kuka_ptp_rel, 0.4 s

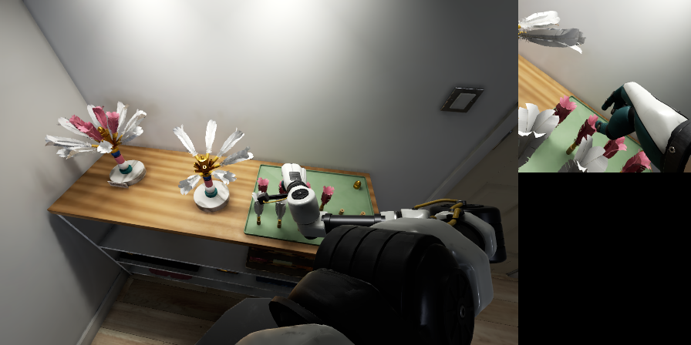R joints -43 58 118 -33 -63 110, 339 -490 983, 39 -33 -86, 60 -62 50, 14, tips 15 27 124, 15 67 125, 6 44 74, -10 40 66, -21 39 60. Torso joints 448. Base. Head -46 46. Camera 46 -64 1552, 49 -50 -72, -72 -70 0

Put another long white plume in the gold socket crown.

PTP_REL {A1 -9.13, A2 0.32, A3 -0.96, A4 -1.85, A5 -0.23, A6 22.74}
GRIP(13.4)
